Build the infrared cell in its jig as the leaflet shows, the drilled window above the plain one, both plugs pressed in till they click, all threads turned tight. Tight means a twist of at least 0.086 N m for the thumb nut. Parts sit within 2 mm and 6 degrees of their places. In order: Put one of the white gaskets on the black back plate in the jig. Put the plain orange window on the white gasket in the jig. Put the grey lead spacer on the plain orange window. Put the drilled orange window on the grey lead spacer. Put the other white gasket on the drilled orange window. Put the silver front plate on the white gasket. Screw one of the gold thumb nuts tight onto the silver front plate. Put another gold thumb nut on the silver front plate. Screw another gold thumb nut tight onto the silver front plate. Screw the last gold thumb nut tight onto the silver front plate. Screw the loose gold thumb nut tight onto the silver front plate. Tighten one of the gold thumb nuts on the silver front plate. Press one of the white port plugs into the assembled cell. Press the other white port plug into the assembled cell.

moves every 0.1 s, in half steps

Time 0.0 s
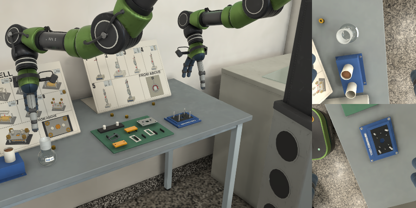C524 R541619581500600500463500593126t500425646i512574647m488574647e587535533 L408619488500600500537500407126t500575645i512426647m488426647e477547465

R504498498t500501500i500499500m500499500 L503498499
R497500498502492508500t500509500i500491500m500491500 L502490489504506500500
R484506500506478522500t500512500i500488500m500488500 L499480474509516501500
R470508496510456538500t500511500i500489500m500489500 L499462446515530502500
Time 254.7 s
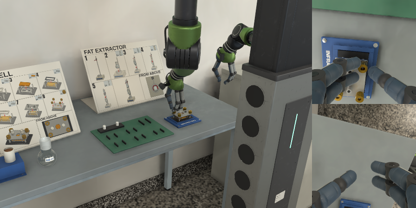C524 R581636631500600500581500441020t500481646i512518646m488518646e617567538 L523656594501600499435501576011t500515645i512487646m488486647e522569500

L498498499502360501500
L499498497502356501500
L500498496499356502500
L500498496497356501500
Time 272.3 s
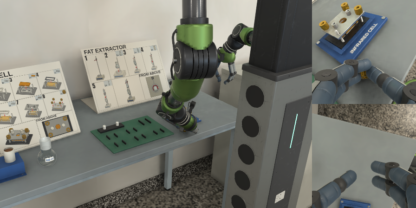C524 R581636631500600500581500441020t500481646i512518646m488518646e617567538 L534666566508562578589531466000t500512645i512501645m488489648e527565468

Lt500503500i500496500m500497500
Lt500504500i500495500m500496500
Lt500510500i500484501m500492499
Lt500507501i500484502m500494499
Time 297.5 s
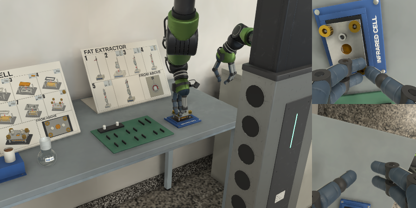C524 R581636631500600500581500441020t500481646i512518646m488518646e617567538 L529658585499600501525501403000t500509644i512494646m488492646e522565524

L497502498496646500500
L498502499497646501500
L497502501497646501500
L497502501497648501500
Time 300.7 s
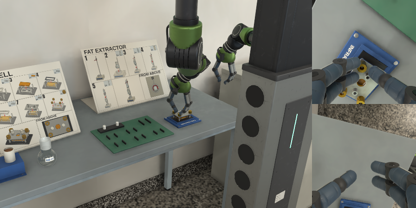C524 R581636631500600500581500441020t500481646i512518646m488518646e617567538 L528656586501600500406500533011t500515645i512487647m488486647e523569501

L500498496499356502500
L500498496499356502500
L503498495497354501500
L503498495498354499500
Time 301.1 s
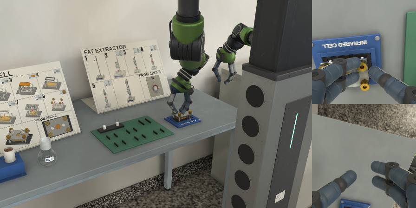C524 R581636631500600500581500441020t500481646i512518646m488518646e617567538 L528656586499600501413500450011t500515645i512487647m488486647e526567515

L503498495498356499500
L503498495498356499500
L505498496498356499500
L505498496499356497500
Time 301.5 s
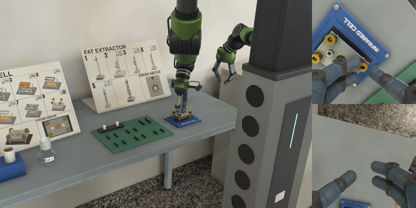C524 R581636631500600500581500441020t500481646i512518646m488518646e617567538 L529656586498600501481501402011t500515645i512487647m488486647e525565524

L504498498499356497500
L504498498499356497500
L504498498501354498500
L503498499501354498500
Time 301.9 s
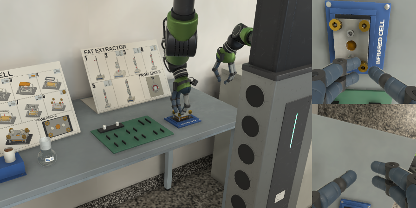C524 R581636631500600500581500441020t500481646i512518646m488518646e617567538 L529656586498600500553501415011t500515645i512487647m488486647e521565521

L503500499501354498500
L502498501502356497500
L502498501504356498500
L502498501503356499500
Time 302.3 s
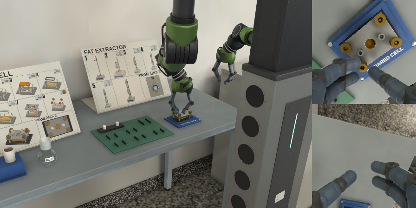C524 R581636631500600500581500441020t500481646i512518646m488518646e617567538 L529656586499600499599501485011t500515645i512487647m488486647e520568509

L502500501503356499500
L499500502504358500500
L497500501503360502500
L499498502503374502500
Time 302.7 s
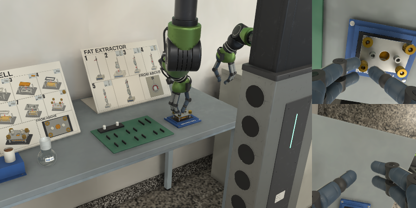C524 R581636631500600500581500441020t500481646i512518646m488518646e617567538 L529656586499600498570502571011t500515645i512487647m488486647e521569496

L499496502504390500500
L499496502506404501500
L499502502504428500500
L501508503504458500500i500501500m500501500
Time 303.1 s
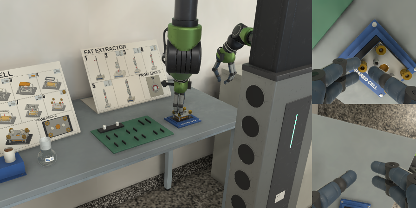C524 R581636631500600500581500441020t500481646i512518646m488518646e617567538 L529656587500600499524501597011t500515645i512487647m488486647e521569490

L502512501502482501500t500496500i500505500m500505500
L501510498
Lt500496500i500505500m500505500
Lt500499501i500506500m500500499
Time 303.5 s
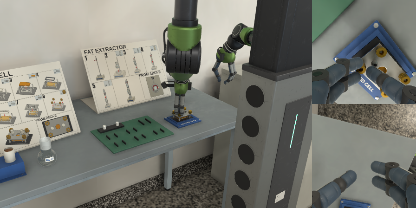C524 R581636631500600500581500441020t500481646i512518646m488518646e617567538 L529657587500600500520500598005t500512645i512491647m488489647e521569490

Lt500501500i500503499m500502499
Lt500497499i500503498m500504498
Lt500495498i500504497m500506498
Li500504498
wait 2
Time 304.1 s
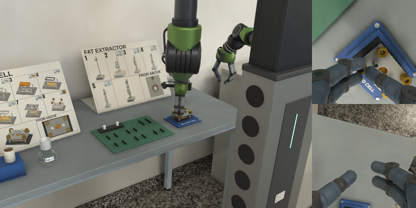C524 R581636631500600500581500441020t500481646i512518646m488518646e617567538 L529657587500600500520500598000t500509644i512493646m488492646e521569490

L501502498500530500500
L502502497500558500500
L501502498500580500500
L504502498500598500500
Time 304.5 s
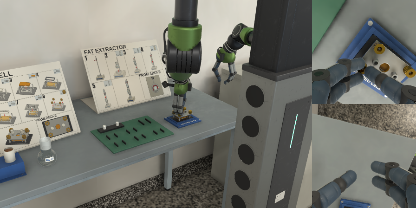C524 R581636631500600500581500441020t500481646i512518646m488518646e617567538 L529657587499600500538501592000t500509644i512493646m488493645e521569491

L504502498498618499500
L504502498499632497500
L502502497499642497500
L502502497499646497500
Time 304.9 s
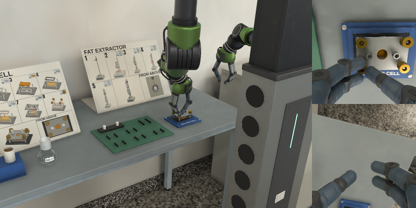C524 R581636631500600500581500441020t500481646i512518646m488518646e617567538 L529658586498600500592502539000t500510644i512493646m488493645e521569500

L502502497499646497500
L500502496498646496500
L500502496497646498500
L500502496497646498500
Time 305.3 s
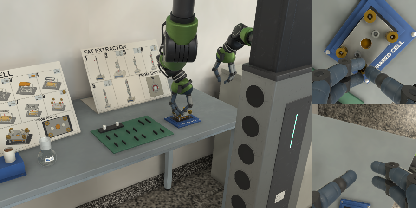C524 R581636631500600500581500441020t500481646i512518646m488518646e617567538 L529658586498600501594502465000t500510645i512493646m488493645e520567514

L500500496497646498500
L499500495497646498500
L498502496496646500500
L498502496497646501500
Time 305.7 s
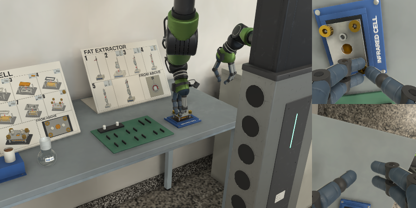C524 R581636631500600500581500441020t500481646i512518646m488518646e617567538 L529658586500600501535501406000t500510645i512493646m488493645e522565524

L498500496497646501500
L498500496497646501500
L497502498497646501500
L498502499497646501500
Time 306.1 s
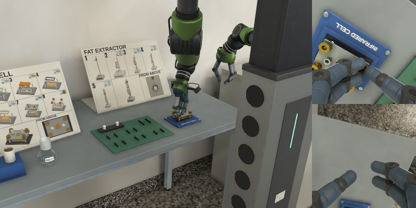C524 R581636631500600500581500441020t500481646i512518646m488518646e617567538 L528658586500600501443501418000t500510645i512493646m488493645e526565523

L498502499499646502500
L498502499499646502500
L498502499499646502500
L500502500499648502500
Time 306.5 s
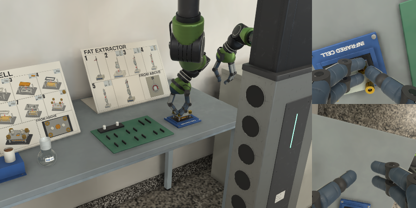C524 R581636631500600500581500441020t500481646i512518646m488518646e617567538 L528658586501600500401501489000t500510645i512493646m488493645e525568512

L500502500499648502500
L500502500502646501500
L502502501502646501500
L502502501502636501500
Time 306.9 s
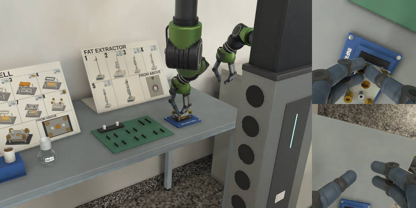C524 R581636631500600500581500441020t500481646i512518646m488518646e617567538 L529658587500600499427501568000t500510644i512493646m488493645e522569498

L503502499502620501500
L501502498503604499500
L500500500503580499500
L500500500503548499500
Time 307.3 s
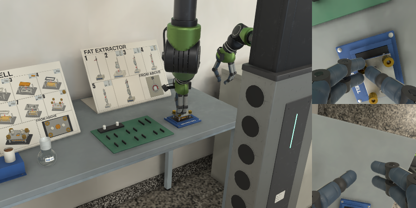C524 R581636631500600500581500441020t500481646i512518646m488518646e617567538 L529658587499600499483501599000t500510644i512493646m488494645e520569491

hold
hold
Li500503499
hold
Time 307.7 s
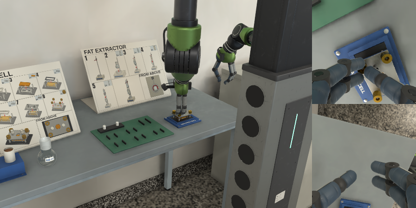C524 R581636631500600500581500441020t500481646i512518646m488518646e617567538 L529657587499600500492500600000t500509644i512492646m488493645e520569490

Li500502499
L500500500t500499500i500501500m500501500
L500496500t500501500i500499500m500499500
L501490498t500503500i500498500m500498500
L501488498500496500500t500503500i500497500m500497500
L499490497500470500500i500496500m500497500
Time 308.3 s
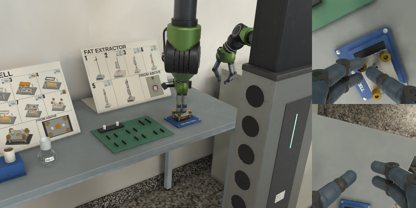C524 R581636631500600500581500441020t500481646i512518646m488518646e617567538 L529656587499600500490500600004t500511644i512490646m488491645e520569490

L498494496500440500500t500502501m500496501
L498496496500416500500t500502501i500497500
L498498499500394500500t500502501m500497501
L498498499502376501500
